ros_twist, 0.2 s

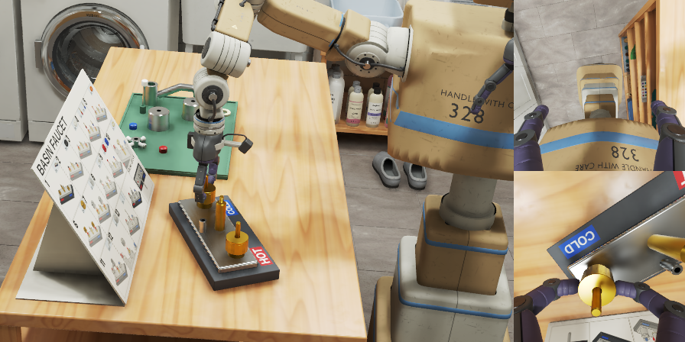R 287 -571 926, 0 0 -100, 100 -8 0, 36, tips 0 -29 130, 0 23 130. L 284 -8 1186, 0 0 -100, 0 -100 0, 126, tips 0 75 146, 0 -74 147. Base. Camera 1752 -337 1810, -87 -8 -48, -13 99 8

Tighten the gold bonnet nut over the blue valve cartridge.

right_twist: {linear: {x: -0.002, y: -0.001, z: -0.001}, angular: {x: 0.01, y: -0.02, z: -1.95}}
right_gripper: {position: 0.021}
right_thumb: {thumb_x: 0.000, thumb_y: 0.000, thumb_z: 0.000}
right_index: {index_x: 0.000, index_y: 0.000, index_z: 0.000}
left_twist: {linear: {x: 0.001, y: -0.002, z: 0.000}, angular: {x: 0.00, y: 0.00, z: 0.00}}
left_gripper: {position: 0.126}
left_thumb: {thumb_x: 0.000, thumb_y: 0.000, thumb_z: 0.000}
left_index: {index_x: 0.000, index_y: 0.000, index_z: 0.000}
cmd_vel: {linear: {x: 0.000, y: 0.000}, angular: {z: 0.00}}
